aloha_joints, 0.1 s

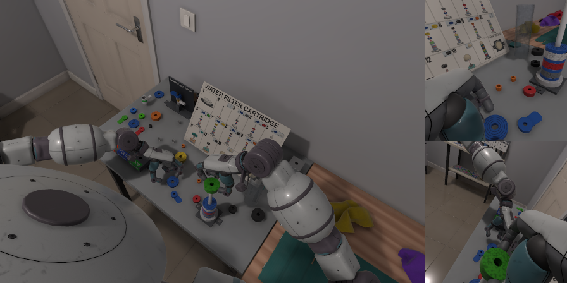R joints 56 46 -36 132 81 -82 -1, 471 -75 254, -17 6 -98, 34 94 0, 30, tips 24 24 136, 24 92 136, 9 56 79. L joints 69 59 -77 107 99 -40 -12, 544 138 39, -36 -30 -88, -65 76 0, 34, tips 24 -21 139, 24 -95 140, 9 -54 93. Torso joints 502. Base. Camera 69 -169 1063, 57 15 -81, 31 -95 4
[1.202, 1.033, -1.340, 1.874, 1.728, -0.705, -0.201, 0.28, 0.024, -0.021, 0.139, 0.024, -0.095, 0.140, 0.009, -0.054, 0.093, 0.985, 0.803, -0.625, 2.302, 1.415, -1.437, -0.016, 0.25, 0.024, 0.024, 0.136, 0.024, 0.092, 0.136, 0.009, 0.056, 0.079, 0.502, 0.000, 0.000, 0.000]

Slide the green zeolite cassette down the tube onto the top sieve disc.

[1.202, 1.033, -1.340, 1.873, 1.728, -0.705, -0.201, 0.28, 0.024, -0.022, 0.139, 0.024, -0.096, 0.140, 0.009, -0.054, 0.093, 0.963, 0.803, -0.631, 2.284, 1.417, -1.425, -0.031, 0.12, 0.024, 0.027, 0.136, 0.025, 0.088, 0.135, 0.009, 0.056, 0.079, 0.502, 0.000, 0.000, 0.000]
